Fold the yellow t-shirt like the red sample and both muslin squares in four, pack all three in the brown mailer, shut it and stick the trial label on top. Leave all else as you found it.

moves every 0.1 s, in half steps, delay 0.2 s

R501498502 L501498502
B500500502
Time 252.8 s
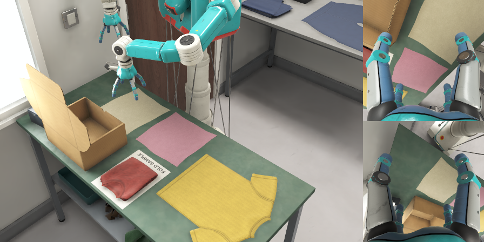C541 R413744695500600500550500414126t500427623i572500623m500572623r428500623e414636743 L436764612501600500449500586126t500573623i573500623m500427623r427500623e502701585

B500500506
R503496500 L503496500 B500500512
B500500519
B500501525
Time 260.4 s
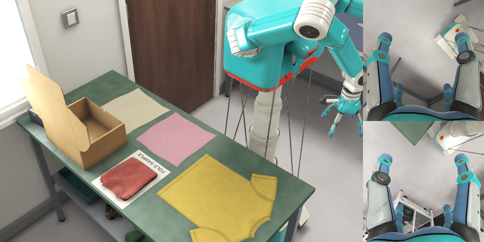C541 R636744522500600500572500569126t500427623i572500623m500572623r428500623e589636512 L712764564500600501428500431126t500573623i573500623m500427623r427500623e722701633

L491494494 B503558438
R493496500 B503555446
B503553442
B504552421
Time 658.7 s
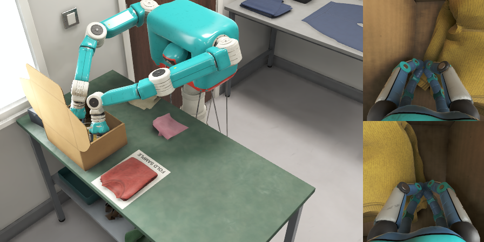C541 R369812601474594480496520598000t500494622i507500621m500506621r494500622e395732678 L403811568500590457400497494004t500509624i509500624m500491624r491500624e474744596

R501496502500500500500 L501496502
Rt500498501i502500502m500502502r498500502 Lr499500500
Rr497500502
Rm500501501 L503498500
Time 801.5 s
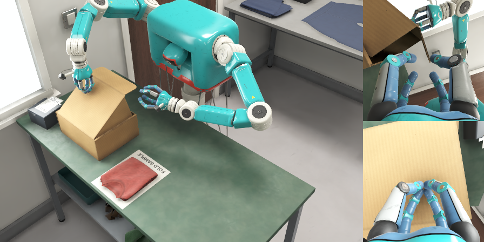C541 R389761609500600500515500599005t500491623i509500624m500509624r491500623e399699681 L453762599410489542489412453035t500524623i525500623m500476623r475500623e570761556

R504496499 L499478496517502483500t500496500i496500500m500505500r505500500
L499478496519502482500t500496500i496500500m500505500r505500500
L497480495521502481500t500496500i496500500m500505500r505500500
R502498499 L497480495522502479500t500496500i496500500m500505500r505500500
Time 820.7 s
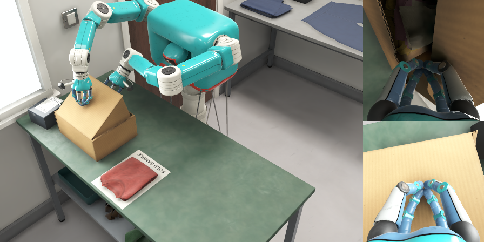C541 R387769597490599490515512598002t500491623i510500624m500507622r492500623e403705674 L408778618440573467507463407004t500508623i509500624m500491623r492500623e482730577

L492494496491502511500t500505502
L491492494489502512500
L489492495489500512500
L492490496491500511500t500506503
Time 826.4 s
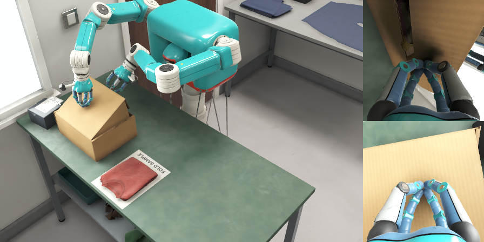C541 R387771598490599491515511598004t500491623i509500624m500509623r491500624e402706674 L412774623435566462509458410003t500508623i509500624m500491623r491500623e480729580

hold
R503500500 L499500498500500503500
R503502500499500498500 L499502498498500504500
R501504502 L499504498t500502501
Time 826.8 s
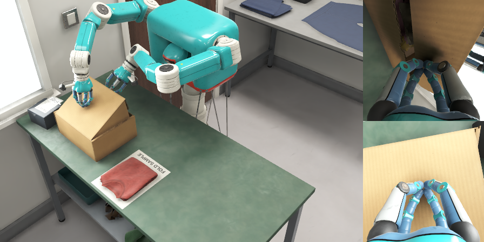C541 R387771598490599491515511598004t500491623i509500624m500509623r491500623e402706674 L412774623435566462510457410003t500508623i509500624m500491623r491500623e480729580

R502504503 L498504497497500502500
R502504503m500501500 L497504495
R502504503 L497504495498498501500t500503501
R502506503 L497506495
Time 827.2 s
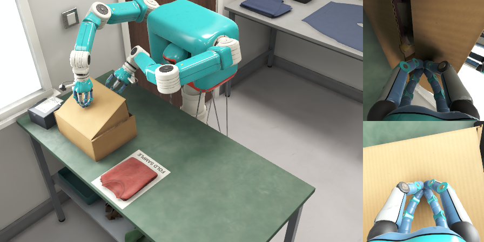C541 R387772598491599490515511598003t500491623i509500624m500508623r491500623e402706674 L411775622433563461510456411003t500508623i509500624m500491623r491500623e480730580

L498506497
R502506503 L499506498
R502506503m500501501 L500506500t500504502
R502506503 L501508502
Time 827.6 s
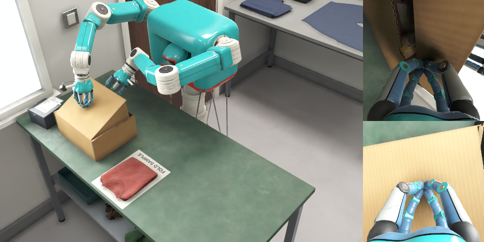C541 R388773598491599490515511598004t500491623i509500624m500508623r492500623e402706675 L411777621433563460511455411003t500508623i509500624m500491623r491500623e480731580

R502506503 L501508502
R502506503 L502506503
R502506503 L502506503
R502506503 L503506505
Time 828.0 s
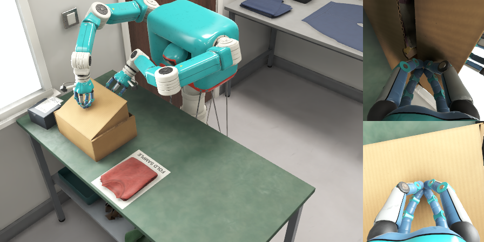C541 R388774599491599490515511598003t500491623i509500624m500508623r491500623e401706675 L411779622433563460511455411004t500508623i509500624m500491623r491500623e480732580

R502506503m500502501 L505504504
R502506503 L504504502
R502506503 L502502503
R502504503
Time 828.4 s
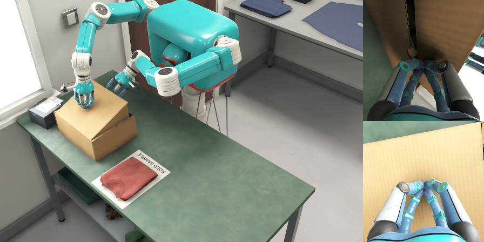C541 R388775599491599490515511598003t500491623i509500624m500508623r491500623e401707675 L412781622434563460511455411004t500509623i509500624m500491623r491500623e480734581

L501498502
L500498500
hold
Rr499500500
L502496503t500502501
R502504503m500503502 L506496505e500494500
L510494508e500494500
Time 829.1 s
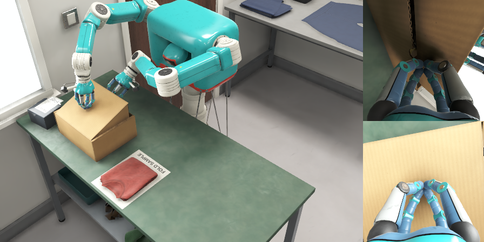C541 R388775599491599490515511598003t500491623i509500624m500508623r491500623e401707675 L412782623434563460511455411005t500509623i509500624m500491623r491500623e480734581

R503506505 L511494509e498494501
R503506505501498502500 L514496510502502499500
R502504503 L516494508t500501501
R502502503m500504502 L519492509502500499500t500499499
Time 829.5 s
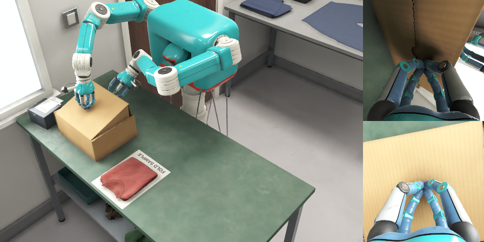C541 R389776599491599490515511598003t500491623i509500624m500508623r491500623e401707675 L414781624433563460511455411006t500510624i509500624m500491623r491500623e479733582

R505506504 L523490508504500495500t500498499
R505508504500500500500 L533488499507500493500
R505508504r500500501 L544488489509498491500
R505510504m500505502 L553488482509498489500
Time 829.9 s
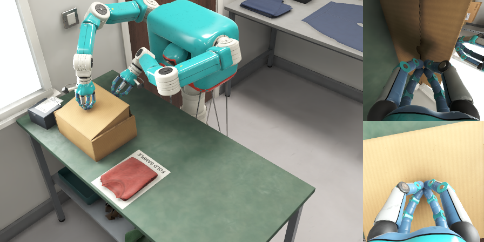C541 R389777600490599490514511598003t500491623i509500624m500508623r491500623e401707675 L419780626435566462509457410005t500510623i509500624m500491623r491500623e480733581

R505510504r501500501 L559486476509498489500
R503510505m500505501 L557486470510498486500e539488455
R503510505 L556488465512498482500e544484454
R503512505 L557488462513496481500
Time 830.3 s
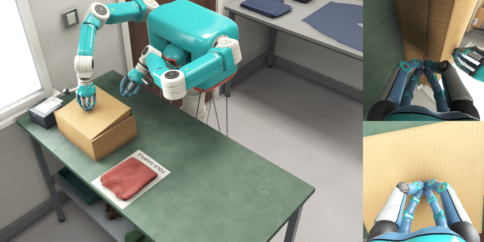C541 R389779600490599490514512598004t500491623i509500624m500509623r491500624e400707676 L430778621441573466507463407005t500509623i509500624m500491623r491500623e486732573

R503514505 L557490462513496481500
R502512503r499500500 L554490462512498482500
R502510503m500502502 L548492464512498482500
R502510503r499500500 L540494467512498482500
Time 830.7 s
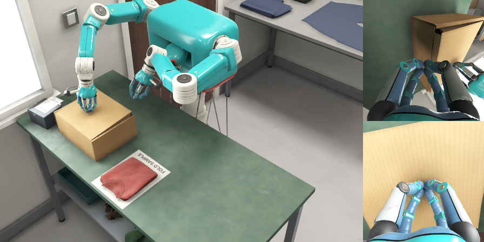C541 R390781601490599490514511598006t500491623i509500624m500510623r492500624e400708676 L443776613453584473505472404005t500509623i509500624m500491623r491500623e497730563

R502510503m500501502 L536496472510498483500
R502508503m500501501 L533496474508498484500
R503506500 L528496478508498487500e535490483
R503506500 L523496481506498488500
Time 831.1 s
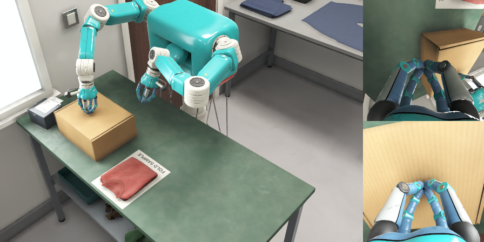C541 R390783601490599490514511598005t500491623i509500624m500509624r491500624e400709676 L452775606464591480503480402005t500509623i509500624m500491623r491500623e507729556

R501506502 L517498486504498492500
L509498491502500496500
hold
Rr500500499
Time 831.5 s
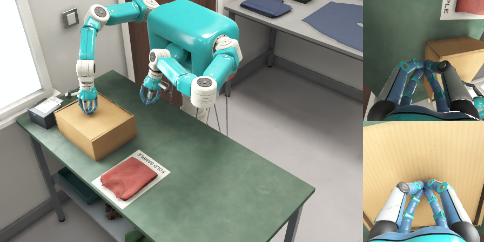C541 R390784601490599490514511598004t500491623i509500624m500509623r491500623e400709676 L457775602471594484503484401005t500509623i509500624m500491623r491500623e514727553

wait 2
R502498499m500502501 L503494500
R502490499e500496500 L503488500e500500500
R503480500e497488502 L500478500e498498501
R501468502m500500499e498478504 L501468502e500490503
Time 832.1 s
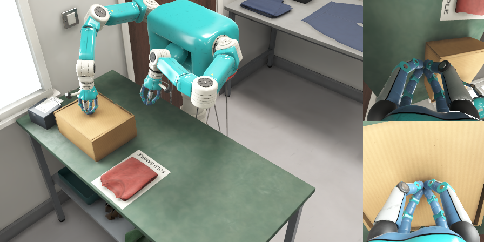C541 R390784601490599490514511598004t500491623i509500624m500509623r491500623e400709675 L457775602472594484503484401005t500509623i509500624m500491623r491500623e514727553

R501460502m500499499e498470504 L502462503e500480503
R500450500e500464503 L501454502e500472503
R500444500m500499500e500460503 L500446500e500466503
R503446500e500460503 L503446500500498500500e500464503
